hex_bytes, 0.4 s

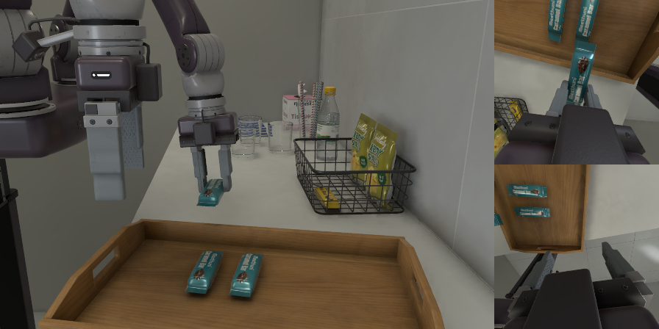R -135 145 463, 0 100 0, 5 0 -100, 94. L -56 257 748, 9 99 -7, -99 10 12, 33. Camera 369, 0 28 96, 100 0 0

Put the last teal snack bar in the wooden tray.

7FF804801800800800000BD2A129A87E580B858B64
